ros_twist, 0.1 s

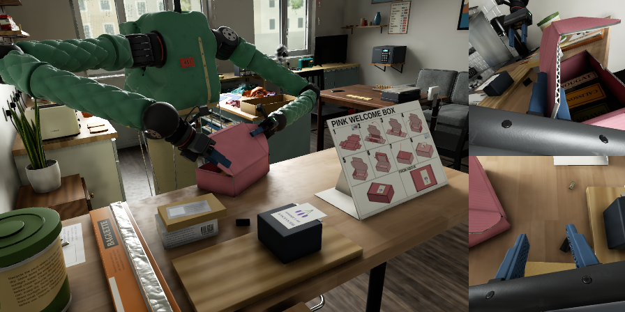R 751 -376 184, 19 69 -70, 98 -10 17, 50. L 560 -57 147, 23 -97 0, -73 -17 -66, 2. Base. Camera 1420 -913 526, -70 62 -36, 68 73 -5

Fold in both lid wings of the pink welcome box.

right_twist: {linear: {x: 0.000, y: 0.000, z: 0.000}, angular: {x: 0.00, y: 0.00, z: 0.00}}
right_gripper: {position: 0.050}
left_twist: {linear: {x: 0.027, y: 0.007, z: 0.005}, angular: {x: -0.02, y: 0.10, z: -0.06}}
left_gripper: {position: 0.000}
cmd_vel: {linear: {x: 0.000, y: 0.000}, angular: {z: 0.00}}
